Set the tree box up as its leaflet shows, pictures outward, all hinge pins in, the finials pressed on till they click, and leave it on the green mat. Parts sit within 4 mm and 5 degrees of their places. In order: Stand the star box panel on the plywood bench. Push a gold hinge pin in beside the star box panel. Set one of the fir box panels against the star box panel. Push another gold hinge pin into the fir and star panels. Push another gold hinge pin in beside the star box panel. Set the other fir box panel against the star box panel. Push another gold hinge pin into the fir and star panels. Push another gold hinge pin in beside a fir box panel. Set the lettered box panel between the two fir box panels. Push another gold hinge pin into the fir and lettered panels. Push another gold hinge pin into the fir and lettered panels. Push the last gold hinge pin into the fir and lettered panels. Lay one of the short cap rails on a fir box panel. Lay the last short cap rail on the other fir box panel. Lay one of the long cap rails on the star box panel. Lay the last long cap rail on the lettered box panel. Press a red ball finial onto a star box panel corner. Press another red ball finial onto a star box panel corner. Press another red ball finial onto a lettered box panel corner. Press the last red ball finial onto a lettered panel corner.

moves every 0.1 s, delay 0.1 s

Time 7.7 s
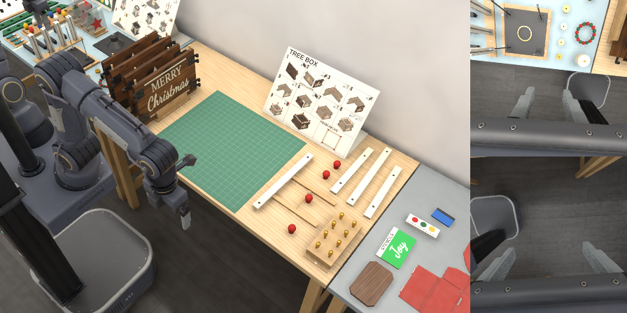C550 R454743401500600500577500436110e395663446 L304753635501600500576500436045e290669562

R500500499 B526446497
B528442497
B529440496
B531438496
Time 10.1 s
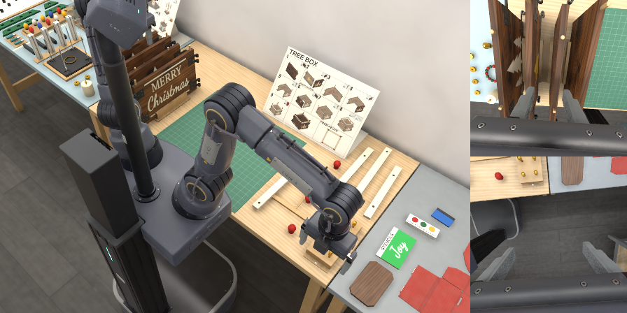C550 R549743370500600500574500433110e491662418 L407754610500600500574500433045e392669538

L483535516500499500500
L485537513
L490535509
L494534504
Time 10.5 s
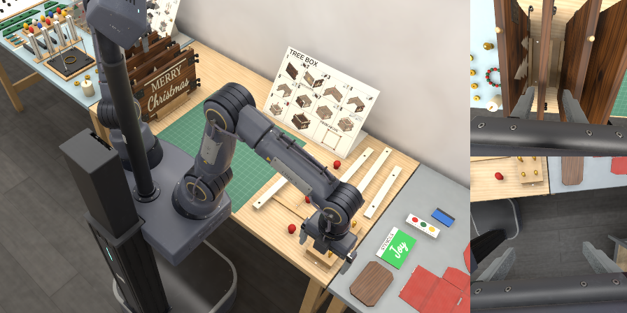C550 R549743370500600500574500433110e491662418 L400770617500600500575500433045e395676549

L497533501
L499526500
L500520500
L500510499
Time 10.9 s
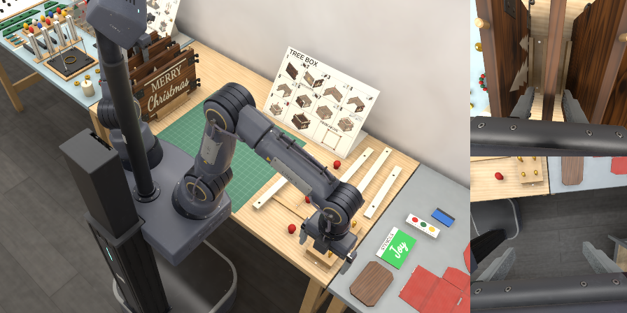C550 R549743370500600500574500433110e491662418 L400783618500600500575500433045e396680555

L499503499
L499499499
L499499499500499500460
L500499499500499500460
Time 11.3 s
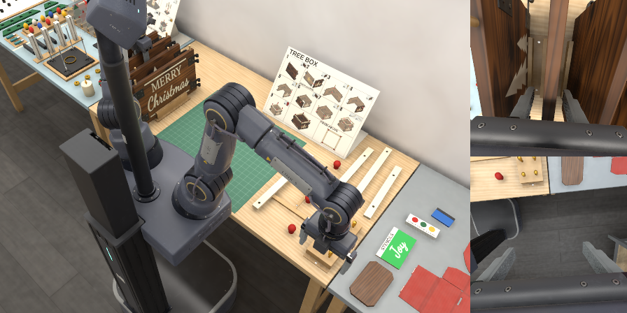C550 R549743370500600500574500433110e491662418 L399785618500600500575500433045e396680555

L500499500500500500460
hold
L499500499500500500460
L499500499500500500471
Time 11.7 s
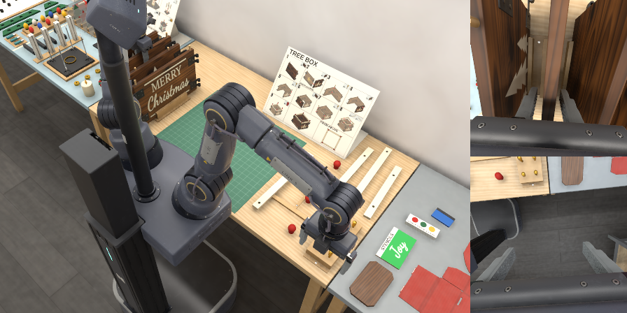C550 R549743370500600500574500433110e491662418 L400785618500600500575500434021e396680555

hold
hold
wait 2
L499486499
L499472499
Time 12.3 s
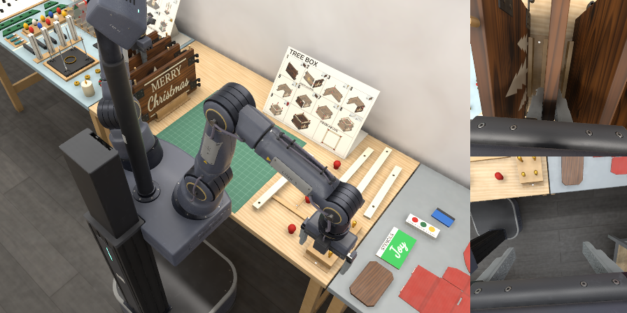C550 R549743370500600500574500433110e491662418 L400785618500600500575500434015e396680555

L500459500
L500451499
L500445500
L500441500
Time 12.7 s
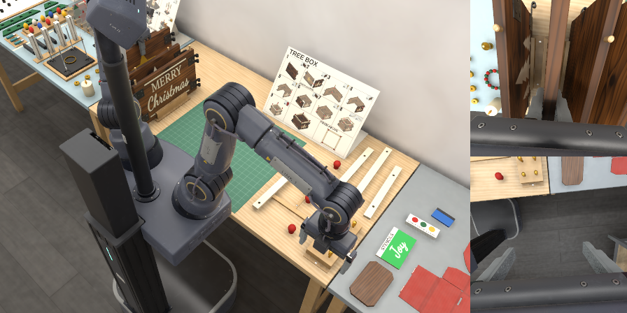C550 R549743370500600500574500433110e491662418 L399770618500600499575500434015e395676549

L500439500
L500436499
L502435498
L505439494
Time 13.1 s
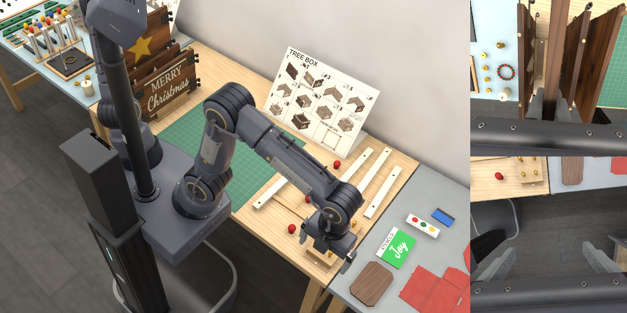C550 R549743370500600500574500433110e491662418 L400745618500600499575500434015e392671542

L516446485
L527454475
L538468466
L544484461
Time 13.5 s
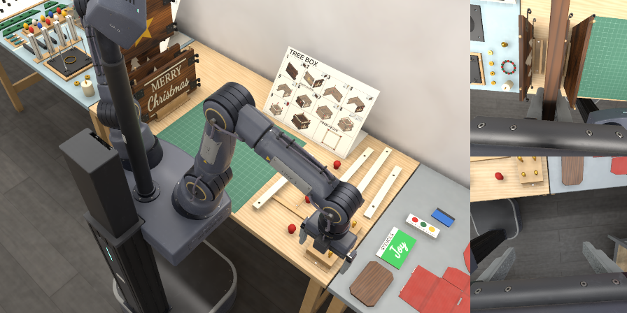C550 R549743370500600500574500433110e491662418 L406722613499600500575500434015e391668536

L547494458
L547497458
L546498458
L548499457
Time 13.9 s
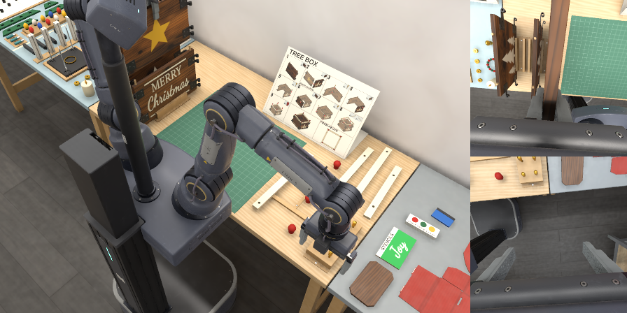C550 R549743370500600500574500433110e491662418 L425718596499600500575500434015e388665527

L547502459
L546506460
L545511460
L544515461
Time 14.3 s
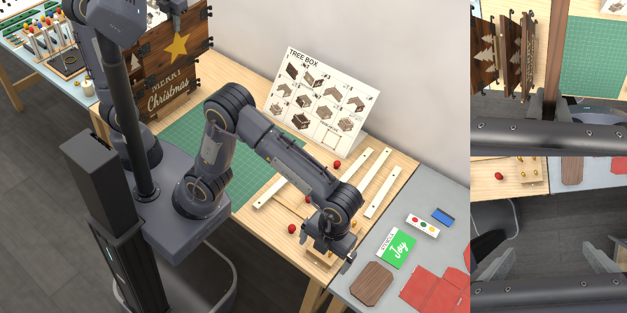C550 R549743370500600500574500433110e491662418 L448721576500600500575500434015e388664525

L543521461
L541525463
L540528463
L540529463
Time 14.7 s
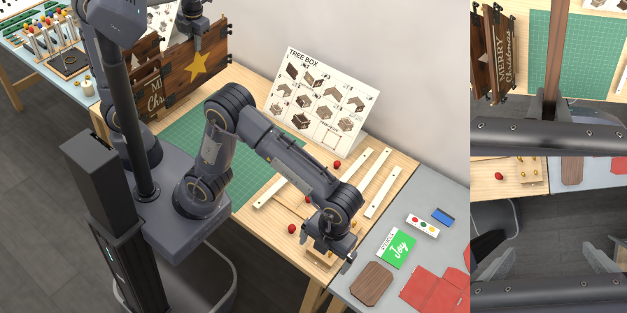C550 R549743370500600500574500433110e491662418 L464729561500600500575500434015e393664527

L539528465
L540529464
L540529464
L539528465
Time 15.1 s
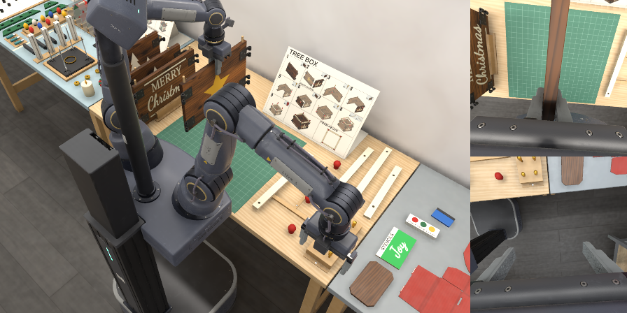C550 R549744370500600500574500433110e491662418 L484744543500600500575500434015e411665529

L539528465
L540528465
L541529464
L541529464
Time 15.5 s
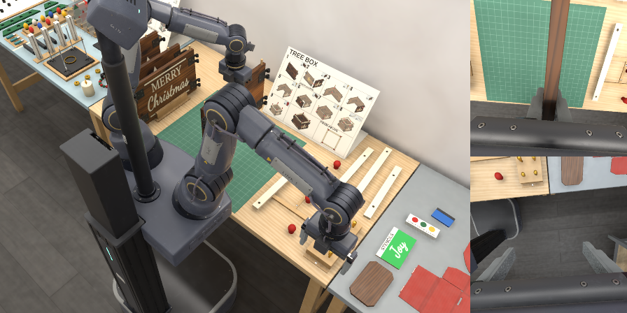C550 R549744370500600500574500433110e491662418 L498756530500600500575500434015e425668528

L539528465
L538527467
L534526470
L526523477
